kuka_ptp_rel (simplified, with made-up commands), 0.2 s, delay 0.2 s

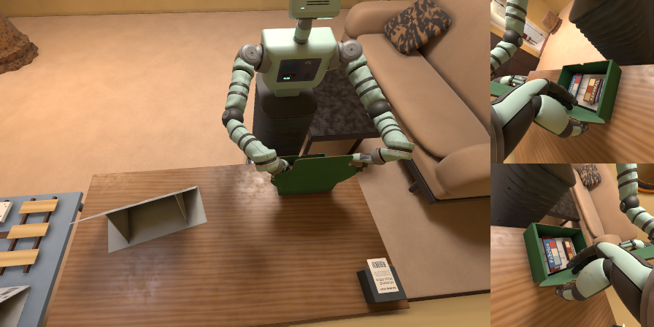R joints 70 33 -28 60 135 -131 -42, 570 -154 964, 12 0 -99, -53 84 -6, 33, tips 13 16 105, 18 62 106, 3 61 105. L joints 67 32 -22 62 134 -137 -37, 566 166 964, 12 0 -99, 51 86 6, 31, tips 13 -18 104, 18 -61 105, 4 -62 105. Torso joints 240. Base. Camera 1016 -348 1769, -54 7 -84, 10 100 2

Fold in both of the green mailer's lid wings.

R: PTP_REL {A1 -3.61, A2 1.32, A3 1.98, A4 6.84, A5 -5.29, A6 6.29, A7 4.89}
R: GRIP(32.0)
R: SET_thumb({thumb_x -0.2, thumb_y -2.0, thumb_z 0.3})
R: SET_index({index_x 0.0, index_y 2.5, index_z 0.2})
R: SET_middle({middle_x 0.3, middle_y 1.3, middle_z -0.2})
L: PTP_REL {A1 -4.06, A2 -0.07, A3 3.41, A4 7.05, A5 -5.72, A6 4.51, A7 5.42}
L: GRIP(32.0)
L: SET_thumb({thumb_x -0.1, thumb_y 8.9, thumb_z 1.4})
L: SET_index({index_x 0.0, index_y -5.2, index_z 1.3})
L: SET_middle({middle_x -1.0, middle_y -2.3, middle_z 0.7})
